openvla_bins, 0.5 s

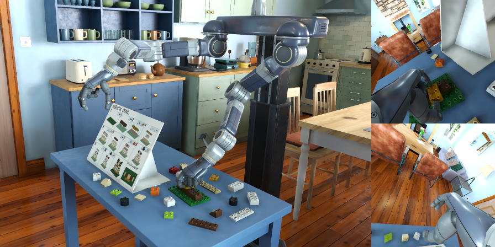R -329 -63 1249, -3 96 28, -96 5 -29, 60, tips 15 10 124, 24 84 125, 6 84 125, -10 40 67, -21 39 60. L 13 252 1337, -17 89 43, 83 -11 54, 26, tips 17 -19 108, 17 -75 107, 7 -45 63, -10 -43 56, -22 -41 51. Base. Camera 641, 3 -96 -28

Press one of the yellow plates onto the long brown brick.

128 128 128 128 128 128 159 128 128 128 128 128 128 128 128 128 128 128 128 128 128 128 127 133 130 128 128 128 30 128 128 128 128 128 128 128 128 128 128 128 128 128 128 128 128 128 128
